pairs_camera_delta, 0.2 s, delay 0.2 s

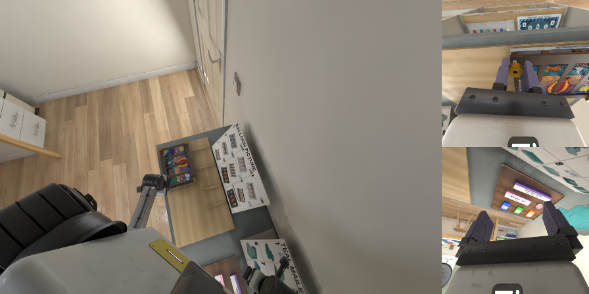R 128 488 581, -17 48 86, 79 59 -17, 94. L -305 222 887, 0 36 93, -5 -93 36, 25. Base. Camera 1796, 0 -36 -93

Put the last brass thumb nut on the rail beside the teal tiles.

R: position x=+0 y=+0 z=+0 | L: position x=+1 y=+4 z=+8 rotation rx=+0.0 ry=+0.0 rz=+0.0 grip=-24 | base forward=+0 left=+0 turn_left=+0.0
